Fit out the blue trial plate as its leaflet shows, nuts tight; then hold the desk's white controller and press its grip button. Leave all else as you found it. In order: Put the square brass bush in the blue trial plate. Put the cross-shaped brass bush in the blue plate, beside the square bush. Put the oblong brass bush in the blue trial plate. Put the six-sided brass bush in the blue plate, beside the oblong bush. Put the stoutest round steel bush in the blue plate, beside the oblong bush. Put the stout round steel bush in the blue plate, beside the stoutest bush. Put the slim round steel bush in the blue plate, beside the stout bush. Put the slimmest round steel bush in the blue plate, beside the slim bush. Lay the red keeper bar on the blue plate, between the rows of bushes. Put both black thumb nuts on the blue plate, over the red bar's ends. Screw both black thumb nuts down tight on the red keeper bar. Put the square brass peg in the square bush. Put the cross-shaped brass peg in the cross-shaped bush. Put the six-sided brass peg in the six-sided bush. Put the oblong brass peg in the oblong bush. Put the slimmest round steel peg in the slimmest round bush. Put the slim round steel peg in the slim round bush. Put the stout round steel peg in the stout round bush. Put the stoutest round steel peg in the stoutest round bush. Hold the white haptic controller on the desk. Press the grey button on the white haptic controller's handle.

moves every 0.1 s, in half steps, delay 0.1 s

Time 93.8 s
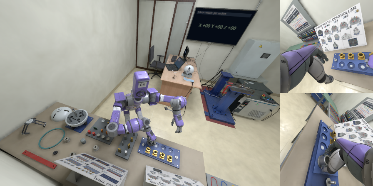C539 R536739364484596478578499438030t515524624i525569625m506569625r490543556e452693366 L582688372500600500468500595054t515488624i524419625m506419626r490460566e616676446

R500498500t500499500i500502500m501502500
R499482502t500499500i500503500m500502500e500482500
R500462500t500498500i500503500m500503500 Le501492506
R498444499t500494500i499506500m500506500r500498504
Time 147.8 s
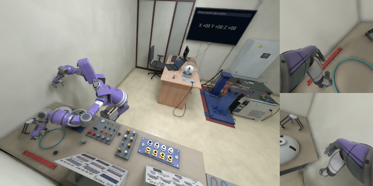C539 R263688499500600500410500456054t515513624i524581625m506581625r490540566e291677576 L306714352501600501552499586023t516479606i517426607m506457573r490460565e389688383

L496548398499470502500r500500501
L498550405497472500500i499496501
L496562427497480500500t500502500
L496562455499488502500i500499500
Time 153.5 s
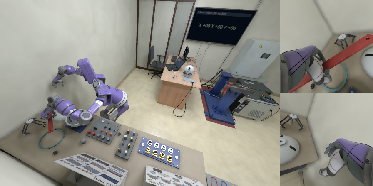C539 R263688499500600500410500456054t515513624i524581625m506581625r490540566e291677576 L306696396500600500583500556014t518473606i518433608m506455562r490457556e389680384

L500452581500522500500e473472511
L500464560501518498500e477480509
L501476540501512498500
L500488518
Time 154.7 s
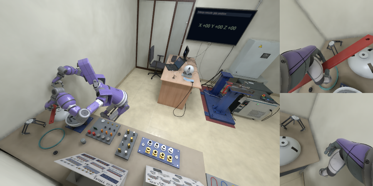C539 R265688493500600500412500452054t515513624i524581625m506581625r490540566e290677570 L311688405500600500588500547014t518473606i518433608m506455562r490457556e391676384

L501498498 B496516542
B495518549
B494521558
B493523564
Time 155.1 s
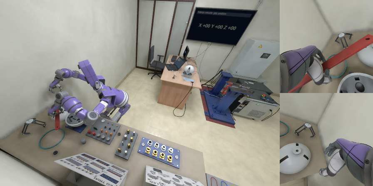C539 R274688469500600500419500441054t515513624i524581625m506581625r490540566e288677549 L331688389500600500581500559014t518473606i518433608m506455562r490457556e413676378

B492526571
B491528576
B491529579
B490530583
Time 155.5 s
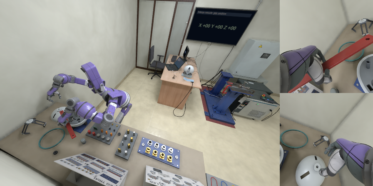C539 R295688434500600500434500425054t515513624i524581625m506581625r490540566e292677516 L368688368500600500567500575014t518473606i518433608m506455562r490457556e450676375

B490530586
B489531586
B489532589
B490531586
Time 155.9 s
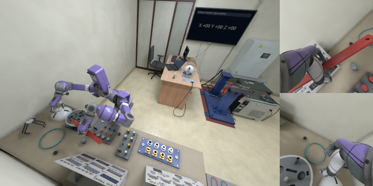C539 R328688401500600500454500411054t515513624i524581625m506581625r490540566e305677479 L415688354500600500546500589014t518473606i518433608m506455562r490457556e493676381

B490530585
B490530583
B491529579
B492527575
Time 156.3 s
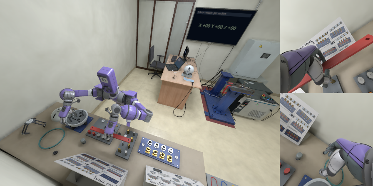C539 R366688377500600500476500403054t515513624i524581625m506581625r490540566e325677447 L462688353500600500524500597014t518473606i518433608m506455562r490457556e531676397

B492525571
B493523563
B494521558
B495518550
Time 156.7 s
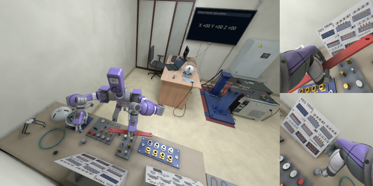C539 R399688365500600500495500400054t515513624i524581625m506581625r490540566e346677427 L498688359500600500506500600014t518473606i518433608m506455562r490457556e558676415

B495516542
B496513534
B498509525
B499505516
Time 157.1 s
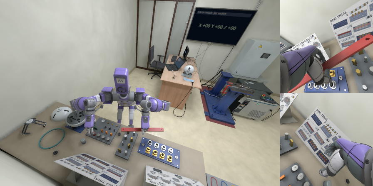C539 R419688362500600500505500400054t515513624i524581625m506581625r490540566e359677417 L518688366500600500495500600014t518473606i518433608m506455562r490457556e571676428

hold
hold
hold
L514512493500504500500 B500500501
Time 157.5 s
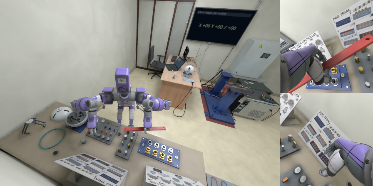C539 R420688361500600500506500400054t515513624i524581625m506581625r490540566e360677416 L519688366500600500494500600014t518473606i518433608m506455562r490457556e572676429

L530528486500508500500
L549546476499514502500
L558554470499518502500
L566562467499520502500
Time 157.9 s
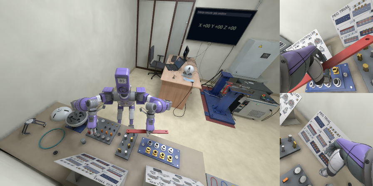C539 R421688361500600500506500400054t515513624i524581625m506581625r490540566e360677416 L528696362500600500503500600014t518473606i518433608m506455562r490457556e577682434

L573568465500520503500
L573568465500520503500
L573570465499520502500
L571568465497520500500
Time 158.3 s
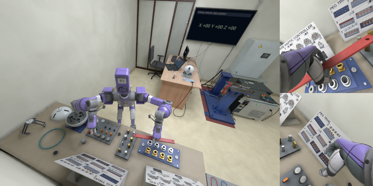C539 R421688361500600500506500400054t515513624i524581625m506581625r490540566e360677416 L542711354498600500517500598014t518473606i518433608m506455562r490457556e581690440

L571570465499520502500e507520514
L561568470499518502500
L549566476499514502500
L527560486499508502500
